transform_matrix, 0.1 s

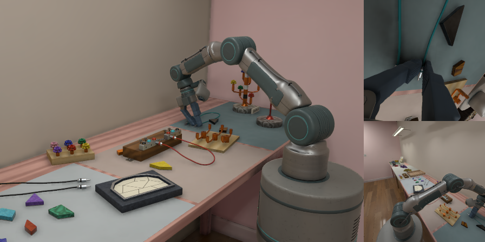R 585 -258 11, -41 0 -91, -91 1 41, 8. Base. Camera -299 1431 604, 48 -83 -29, -86 -51 3
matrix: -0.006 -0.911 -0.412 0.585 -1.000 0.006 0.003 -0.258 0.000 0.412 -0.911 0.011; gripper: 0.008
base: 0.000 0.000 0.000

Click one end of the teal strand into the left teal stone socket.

matrix: -0.006 -0.910 -0.414 0.583 -1.000 0.006 0.002 -0.258 0.001 0.414 -0.910 0.013; gripper: 0.006
base: 0.000 0.000 -0.001
